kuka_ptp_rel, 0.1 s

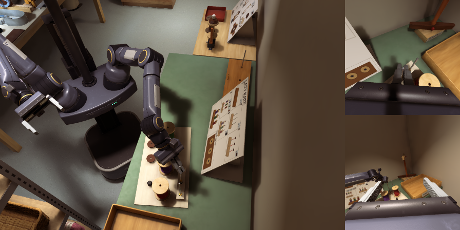R joints 2 -22 -6 135 115 25 42, 432 -220 399, 94 32 -7, 32 -94 -9, 110. L joints 0 63 30 52 99 -49 54, 781 124 171, 67 11 -73, 16 -99 0, 5. Torso joints 494. Camera 1125 -69 1089, -52 28 -81, 54 84 -6

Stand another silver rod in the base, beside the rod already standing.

R: PTP_REL {A1 0.00, A2 -0.04, A3 0.07, A4 0.02, A5 0.06, A6 -0.05, A7 -0.03}
L: PTP_REL {A1 1.32, A2 -3.54, A3 0.21, A4 4.27, A5 0.23, A6 -0.28, A7 1.41}
L: GRIP(0.0)
